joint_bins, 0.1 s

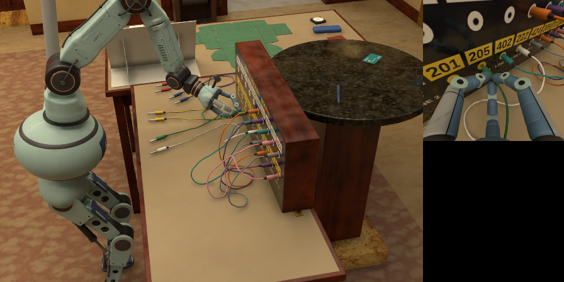R joints -2 35 123 -135 56 -73, 561 -123 105, 73 -56 -40, -68 -59 -43, 6, tips 0 -16 148, 8 2 145, -9 2 145. Torso joints 278. Base. Camera 234 -1628 1085, 12 80 -58, 98 -18 -4

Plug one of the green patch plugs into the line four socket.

128 129 124 129 126 126 6 128 128 128 128 128 128 128 128 128 128 128 128 128
